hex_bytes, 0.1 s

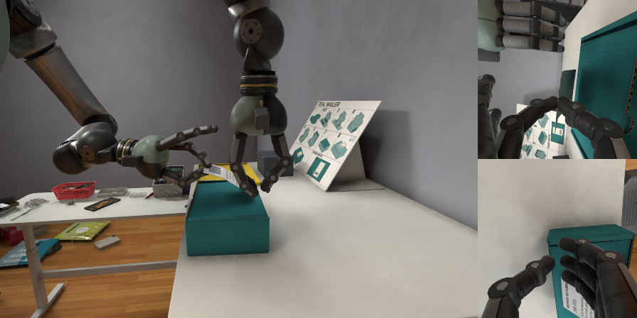R 33 138 429, 1 100 1, -100 1 -5, 5, tips 0 -12 145, 23 11 147, 0 11 146, -23 11 147. L -74 132 521, 98 17 -14, -17 99 -1, 0, tips 0 8 144, 23 -80 145, 0 -5 146, -23 -78 145. Base. Camera 269, 0 22 98, 100 1 0

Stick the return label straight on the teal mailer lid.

800800800800800800F4A80080080080080080080080080080080080080D802803800800800FFF800800800800800800800800800800800800800800800
